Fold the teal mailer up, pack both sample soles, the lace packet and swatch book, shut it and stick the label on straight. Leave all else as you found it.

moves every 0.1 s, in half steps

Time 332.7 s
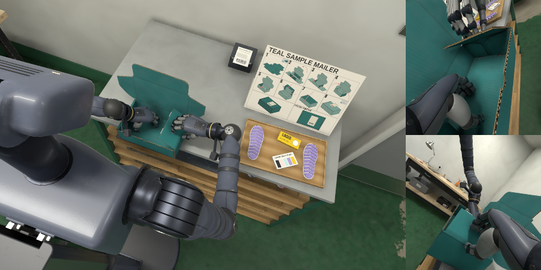C562 R503733370451585517420448529035t515522624i521572625m503573625r488572622l472574609e540710282 L467755387500600501409501458054t514490624i521420625m504421625r487419622l473418609e368685373

R491530507489500474500
R495522507492500479500
R498510504m500497499
R501506503499500497500t501504500i500499500m500498499r500495500l500495500
Rt501507499i500497499m500497499
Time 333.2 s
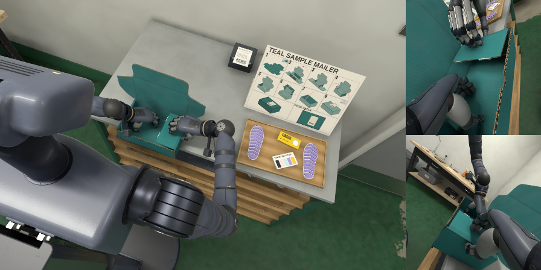C562 R502738371465593512413463531036t515522624i521572625m504574625r488571622l472573609e541709284 L467755387501600500409501458054t514490624i521420625m504421625r487419622l473418609e368685373

hold
Rt501506499i500497500
R498504504496500494500
R496508505493500482500
R496512505491500475500t501506499i500497500m500498500r500499500l500499500
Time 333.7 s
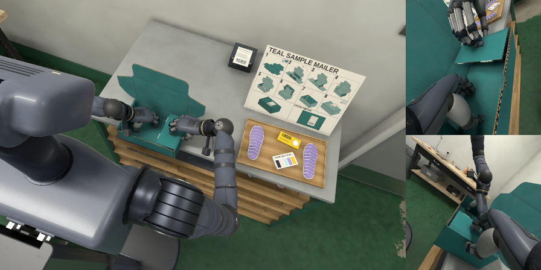C562 R502738371471595510410469532031t515525624i521570625m504572625r488567622l472569609e542708285 L467755387500600501409501458054t514490624i521420625m504422625r487419622l473418609e368685373

R496514505490500472500t501504499
R495520507490500472500t500502500i500499500
R493526506489500474500t500501500
R494530504491500476500t500500501i500501500m500501500
R498534506493500482500
